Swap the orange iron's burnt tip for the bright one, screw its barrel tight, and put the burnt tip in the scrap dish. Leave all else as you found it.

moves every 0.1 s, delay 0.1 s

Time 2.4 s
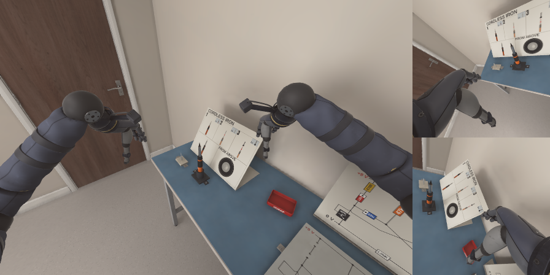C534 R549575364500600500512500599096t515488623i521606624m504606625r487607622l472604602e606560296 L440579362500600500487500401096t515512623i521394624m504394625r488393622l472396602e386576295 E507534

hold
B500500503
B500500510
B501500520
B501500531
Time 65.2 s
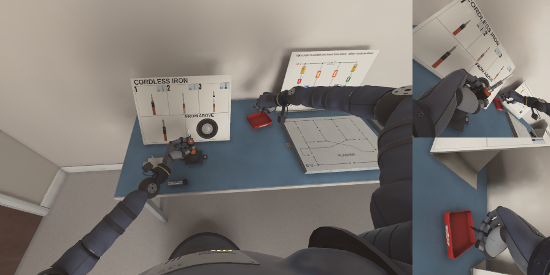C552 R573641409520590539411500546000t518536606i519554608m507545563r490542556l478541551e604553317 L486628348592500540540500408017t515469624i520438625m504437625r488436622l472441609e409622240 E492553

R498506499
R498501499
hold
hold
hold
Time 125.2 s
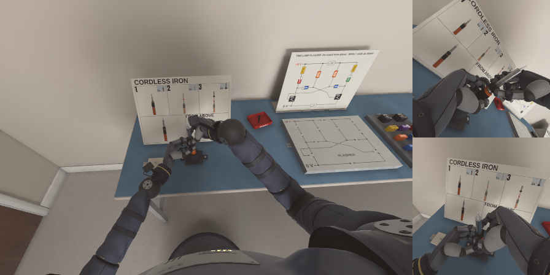C552 R486617347445584497493499600013t515527624i516567624m506543574r490540566l478539559e571620285 L486629348591500540540500409016t517470625i525440625m504438625r488437621l474441609e426627231 E492553

R505500485t499496501
R511500485500499500500t499495501
R514500491500498500500t500498500
R507500508i500492499l501500500
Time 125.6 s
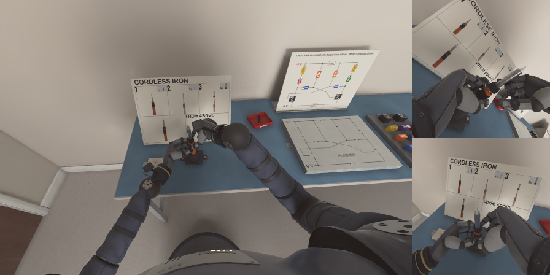C552 R490617343446584497492499600021t515524625i514576626m506543574r490540566l478539560e574620282 L486629348591500540540500409016t516470625i525440625m504438625r488437621l474441609e426627231 E492553

R497500524500498500500i500492499
R487499522i500497500 Lt503470488m501508496l499502499
R481500510500499500500
R479500503i500501500
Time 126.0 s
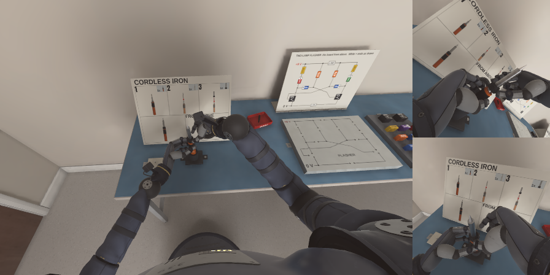C552 R488617350446584495489499599020t512520624i515569625m506543574r490540566l479539560e574618287 L486629348591501541541500409016t517470625i525440625m505438625r488437621l473442609e426627231 E492553

R480501502501499500500t504507500 Lm500506497r501506498
R489501489501499500500t504511499e498501498 L497499497
R502500475t503512499
R513499476500499500500t501505499
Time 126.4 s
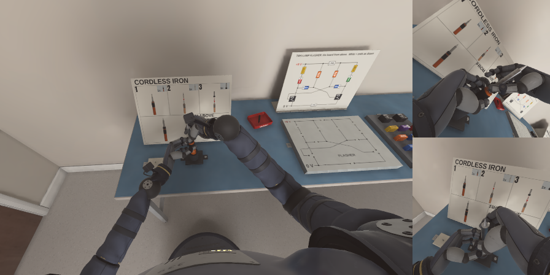C552 R482618348446584494488499599017t515524624i515569625m506543574r490540566l479539560e570619288 L486629348592500540540499408016t517470625i525440625m506438625r488437621l473441609e426627231 E492553

R517499486500498500500t499500500
R519499494t499497500
R518499497500499500500i500493499
R508499509499498500500i501489499
